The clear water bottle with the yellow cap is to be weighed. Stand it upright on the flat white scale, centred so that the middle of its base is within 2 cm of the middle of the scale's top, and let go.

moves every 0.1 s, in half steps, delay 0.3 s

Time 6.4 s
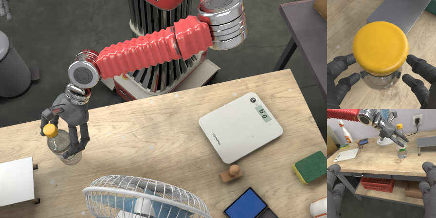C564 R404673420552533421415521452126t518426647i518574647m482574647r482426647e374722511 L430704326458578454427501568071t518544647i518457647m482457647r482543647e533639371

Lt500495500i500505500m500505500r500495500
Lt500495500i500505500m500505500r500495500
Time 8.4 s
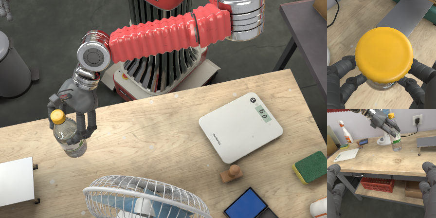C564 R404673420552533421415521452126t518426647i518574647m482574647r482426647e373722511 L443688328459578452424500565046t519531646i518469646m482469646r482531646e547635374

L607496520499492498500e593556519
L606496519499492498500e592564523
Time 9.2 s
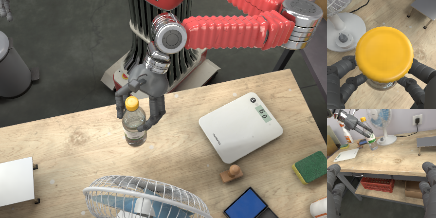C564 R404673420552533421415521452126t518426647i518574647m482574647r482426647e374722511 L483687334464578449418500557046t519531646i518469646m482469646r482531646e581655382

L591496516502492499500
L596496516500490500500
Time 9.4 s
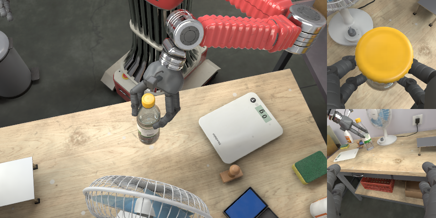C564 R404673420552533421415521452126t518426647i518574647m482574647r482426647e374722511 L495687336466578447416500554046t519531646i518469646m482469646r482531646e589669387

L601496518499490498500
L606496519500490497500e515586540
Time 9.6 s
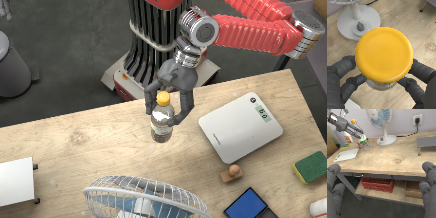C564 R404673420552533421415521452126t518426647i518574647m482574647r482426647e374722511 L504686337467578447414499552046t519531646i518469646m482469646r482531646e593679390

L610496521500492497500e513578544
L609496519500492500500e517564548
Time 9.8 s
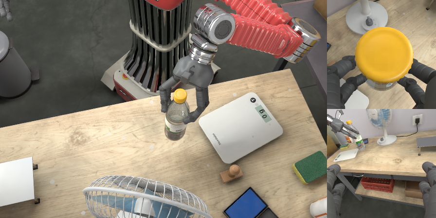C564 R404673420552533421415521452126t518426647i518574647m482574647r482426647e374722511 L514687339469578445413499549046t519531646i518469646m482469646r482531646e594689394

L609496519500492500500e526542556
L603498519500492497500e538522565
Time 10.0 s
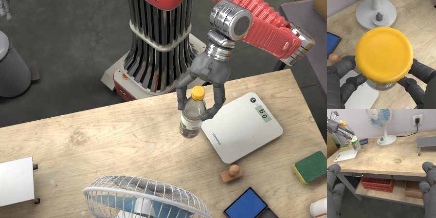C564 R404673420552533421415521452126t518426647i518574647m482574647r482426647e374722511 L525687341471578444411500546046t519531646i518469646m482469646r482531646e596698398

L601500518500494497500e540510571
L587504514502494499500e539506569
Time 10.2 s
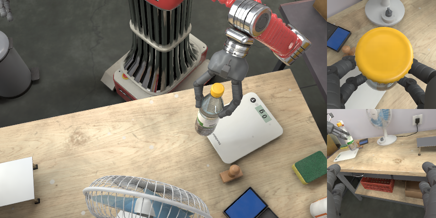C564 R404673420552533421415521452126t518426647i518574647m482574647r482426647e374722511 L536687343471578444410499544046t519531646i518469646m482469646r482531646e598703404

L571508511e533502566
L553514511e528500560
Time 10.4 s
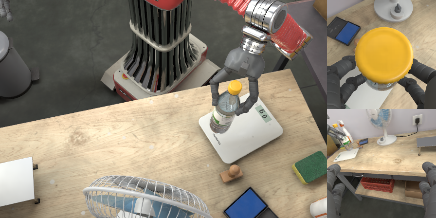C564 R404673420552533421415521452126t518426647i518574647m482574647r482426647e374722511 L546687345473578443409500542046t519531646i518469646m482469646r482531646e602705411

L540518508499498498500e522498552
L522518505e514502535
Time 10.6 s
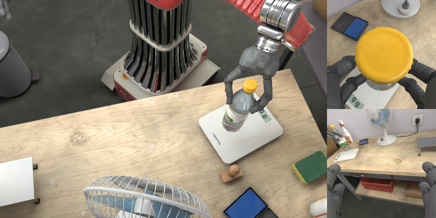C564 R404673420552533421415521452126t518426647i518574647m482574647r482426647e374722511 L553688345474578443409499541046t519531646i518469646m482469646r482531646e604705415

L508514504
hold
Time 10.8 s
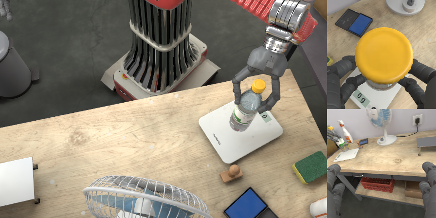C564 R404673420552533421415521452126t518426647i518574647m482574647r482426647e374722511 L559691346475578443408500540046t519531646i518469646m482469646r482531646e608705424

L501498502
hold
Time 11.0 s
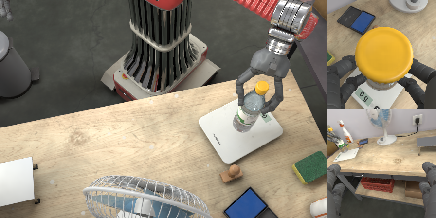C564 R404673420552533421415521452126t518426647i518574647m482574647r482426647e373722511 L559693346475578443408500540046t519531646i518469646m482469646r482531646e609705426

hold
L500502503502500499500
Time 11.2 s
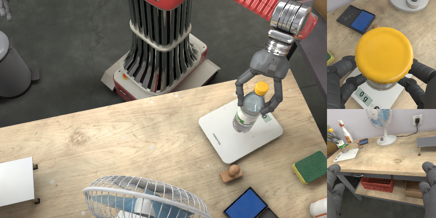C564 R404673420552533421415521452126t518426647i518574647m482574647r482426647e373722511 L560693346475578443408500540046t519531646i518469646m482469646r482531646e609706426

L500512503
L501518502504500499500
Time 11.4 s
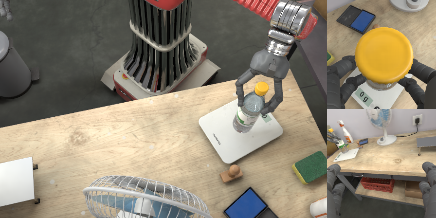C564 R404673420552533421415521452126t518426647i518574647m482574647r482426647e373722511 L560693346475578443408500540046t519531646i518469646m482469646r482531646e609706426

L501518502504500499500
L501514502504500499500
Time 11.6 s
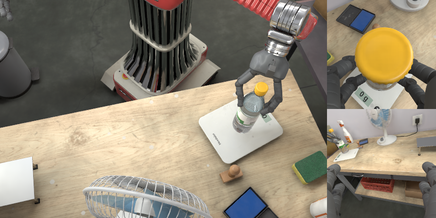C564 R404673420552533421415521452126t518426647i518574647m482574647r482426647e373722511 L559695346476579443408500540046t519531646i518469646m482469646r482531646e609706427

L501510502
L500504500
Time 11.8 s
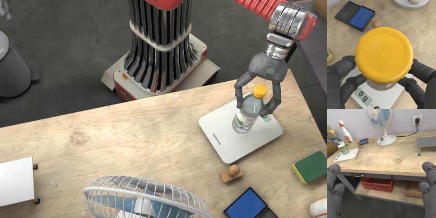C564 R404673420552533421415521452126t518426647i518574647m482574647r482426647e373722511 L560697346476580444408500540046t519531646i518469646m482469646r482531646e609706427

L501502502
L500498503
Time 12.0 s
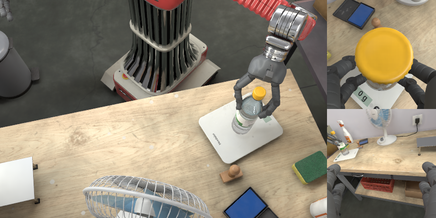C564 R404673420552533421415521452126t518426647i518574647m482574647r482426647e373722511 L560699346476580446408500540046t519531646i518469646m482469646r482531646e609707428

hold
hold
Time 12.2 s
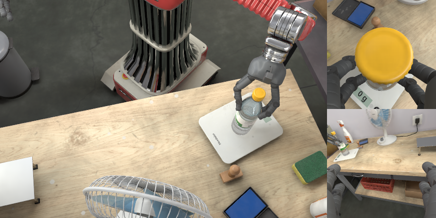C564 R404673420552533421415521452126t518426647i518574647m482574647r482426647e373722511 L560700346476580446408500540046t519531646i518469646m482469646r482531646e609707428

L501496502
hold
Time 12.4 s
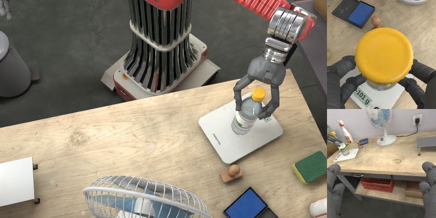C564 R404673420552533421415521452126t518426647i518574647m482574647r482426647e373722511 L559700346476580446408500540046t519531646i518469646m482469646r482531646e609707428

hold
hold
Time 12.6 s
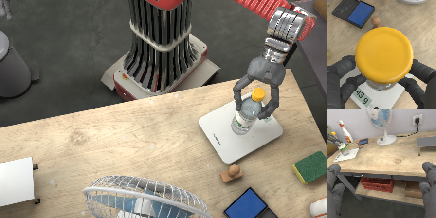C564 R404673420552533421415521452126t518426647i518574647m482574647r482426647e373722511 L559700346476580446408500540046t519531646i518469646m482469646r482531646e609707428

L501498502
hold
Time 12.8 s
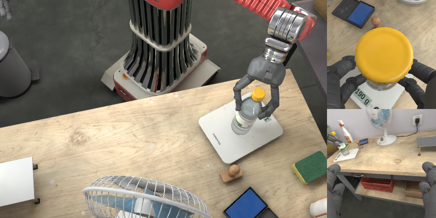C564 R404673420552533421415521452126t518426647i518574647m482574647r482426647e373722511 L559700346476580446408500540046t519531646i518469646m482469646r482531646e609707428

hold
L500500500t500491498i500513497m500514497r500486497
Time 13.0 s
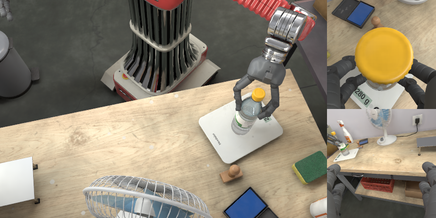C564 R404673420552533421415521452126t518426647i518574647m482574647r482426647e373722511 L559700346476580445408500540046t519531646i518469646m482469646r482531646e609707428

Lt500501500i500501500m500501500r500500501
Li500499500m500499500r500501500
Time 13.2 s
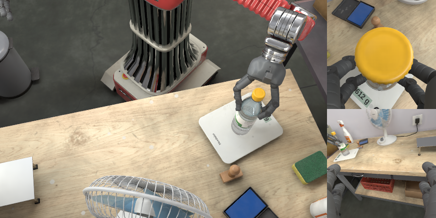C564 R404673420552533421415521452126t518426647i518574647m482574647r482426647e373722511 L559700346476580445408500540046t519531646i518469646m482469646r482531646e609707429

hold
Lt500499500m500499500r500500499
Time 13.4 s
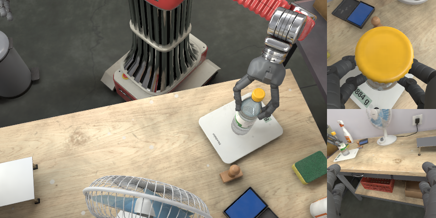C564 R404673420552533421415521452126t518426647i518574647m482574647r482426647e373722511 L559700346476580445408500540048t519532646i518469646m482468646r482532646e609707428

Lt500500499i500501500
Lt500504500i500496500m500496500r500504500
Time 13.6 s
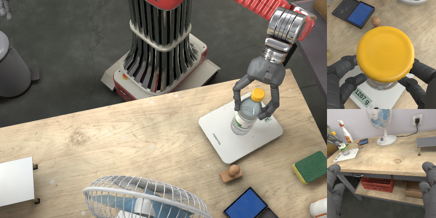C564 R404673420552533421415521452126t518426647i518574647m482574647r482426647e373722511 L559700346476580445408500540051t519533646i518467646m482467646r482534647e609707428

Lt499509500i500491500m500491500r500508500
L501498502t499513500i500487500m500487500r500513500
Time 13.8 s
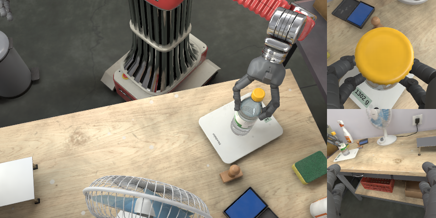C564 R404673420552533421415521452126t518426647i518574647m482574647r482426647e373722511 L559700346476580445408500540052t519534646i518466646m482466646r482534646e609707428

Lt499515500i500487500m500488500r500512501
Lt500510500i500490500m500490500r500510500
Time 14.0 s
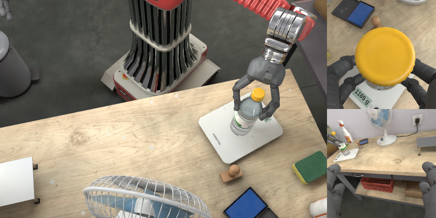C564 R404673420552533421415521452126t518426647i518574647m482574647r482426647e373722511 L559700346476580446408500540059t519538646i518463646m482463646r482537646e609707428

Lt500504500
Lr500503500
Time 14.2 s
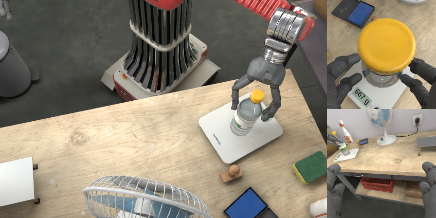C564 R404673420552533421415521452126t518426647i518574647m482574647r482426647e373722511 L559700346476580446408500540072t518545646i518457646m482456647r482544646e609707428

hold
L503494503
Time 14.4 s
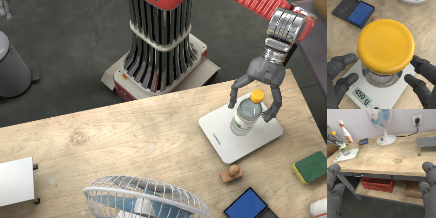C564 R404673420552533421415521452126t518426647i518574647m482574647r482426647e373722511 L559700346476580446408500540086t518552646i518450646m482450647r482550646e609707429

L502490506
L503482510
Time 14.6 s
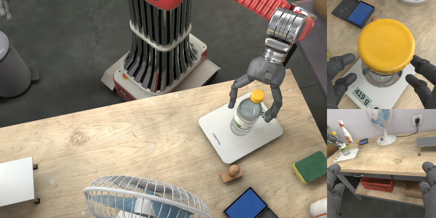C564 R404673420552533421415521452126t518426647i518574647m482574647r482426647e373722511 L559700346476580446408500540086t518551646i518449646m482449647r482551646e609707429

L507472515
L511460522497500500500e507486505
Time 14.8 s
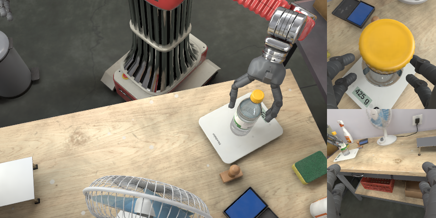C564 R404673420552533421415521452126t518426647i518574647m482574647r482426647e373722511 L560699347476580446408500540086t518551646i518449646m482449647r482551647e609707428

L513450528494500502500e514478517
L515440534491500505500e511484517
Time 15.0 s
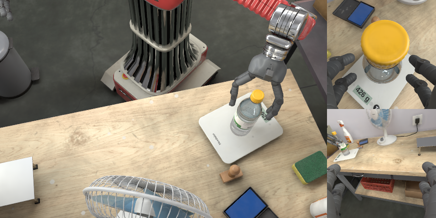C564 R404673420552533421415521452126t518426647i518574647m482574647r482426647e373722511 L560698348476580446408500540086t518551646i518449646m482449647r482551647e609707428

L517432540488500505500e510486515
L519426542487500506500e512482521
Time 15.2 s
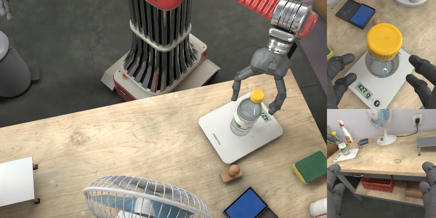C564 R404673420552533421415521452126t518426647i518574647m482574647r482426647e374722511 L561692351476579444408500540086t518551646i518449646m482449647r482551647e610704430

L518426544487500506500e509486514
L517432540487500506500e506488511
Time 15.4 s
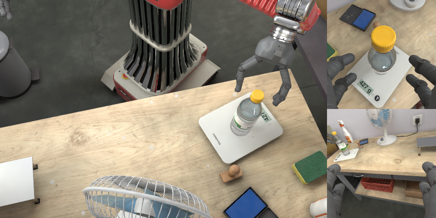C564 R404673420552533421415521452126t518426647i518574647m482574647r482426647e374722511 L563685355474576441408500540086t518551646i518449646m482449647r482551647e611703431

L515446531491500505500e508484509
L512458524494500502500e509480511
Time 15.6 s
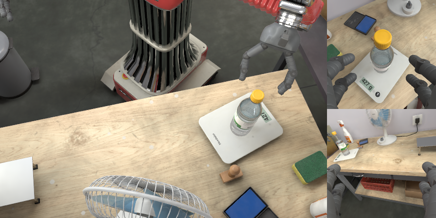C564 R404673420552533421415521452126t518426647i518574647m482574647r482426647e374722511 L565677359473572437408500540086t518551646i518449646m482449647r482551647e612701433

L507472515e505484503
L504482507e503492500
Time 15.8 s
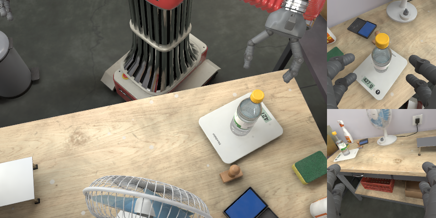C564 R404673420552533421415521452126t518426647i518574647m482574647r482426647e374722511 L566673362472570434408500540086t518551646i518449646m482449647r482551647e612701433

Le503496503
L501496502
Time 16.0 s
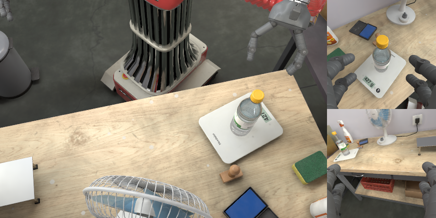C564 R404673420552533421415521452126t518426647i518574647m482574647r482426647e373722511 L567668364471569433408500540086t518551646i518449646m482449647r482551647e614698434

hold
hold
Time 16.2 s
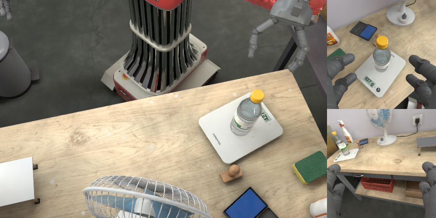C564 R404673420552533421415521452126t518426647i518574647m482574647r482426647e374722511 L567668365471569433408500540086t518551646i518449646m482449647r482551647e614697434

hold
hold
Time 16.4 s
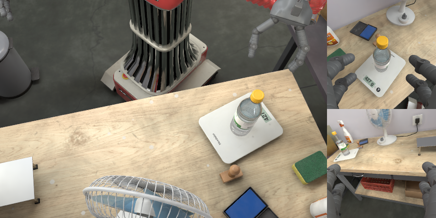C564 R404673420552533421415521452126t518426647i518574647m482574647r482426647e374722511 L568668365471569433408500540086t518551646i518449646m482449647r482551647e614697435

hold
hold
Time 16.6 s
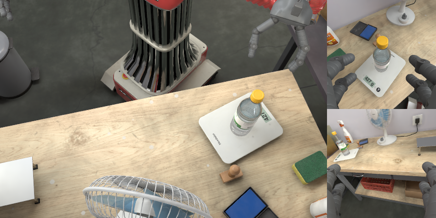C564 R404673420552533421415521452126t518426647i518574647m482574647r482426647e373722511 L568668365471569433408500540086t518551646i518449646m482449647r482551647e614697435

hold
hold
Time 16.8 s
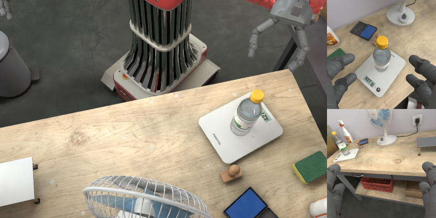C564 R404673420552533421415521452126t518426647i518574647m482574647r482426647e373722511 L568668365471569433408500540086t518551646i518449646m482449647r482551647e614697435

hold
hold
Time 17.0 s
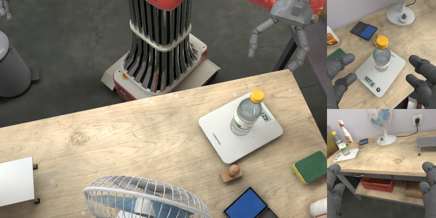C564 R404673420552533421415521452126t518426647i518574647m482574647r482426647e373722511 L568668365471569433408500540086t518551646i518449646m482449647r482551647e614697435

done
